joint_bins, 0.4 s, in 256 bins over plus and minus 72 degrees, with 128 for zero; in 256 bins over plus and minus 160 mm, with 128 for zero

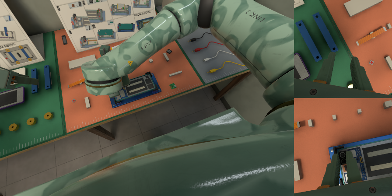R joints 93 10 -103 116 -162 108 75, 421 10 55, 43 -1 -90, 0 -100 1, 13. L joints 114 66 -115 117 -112 61 -4, 506 263 114, 32 -27 -91, -64 -77 0, 30. Torso joints 271. Base. Camera 150 -21 481, 38 -15 -91, -36 -93 0

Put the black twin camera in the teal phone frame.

131 127 123 127 132 121 134 21 128 128 128 128 128 128 128 69 128 128 128 128
